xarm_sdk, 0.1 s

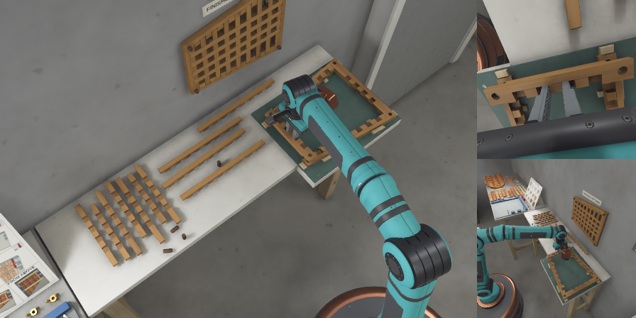R 724 -245 61, 0 0 -100, 99 -12 0, 20. Camera 268 433 1419, 33 -32 -89, -70 -71 -1
arm.set_servo_cartesian([724.1, -245.0, 61.2, 179.7, -0.1, 83.0])
arm.set_gripper_position(156)

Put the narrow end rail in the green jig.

arm.set_servo_cartesian([724.7, -243.2, 60.7, 179.7, -0.1, 83.0])
arm.set_gripper_position(0)
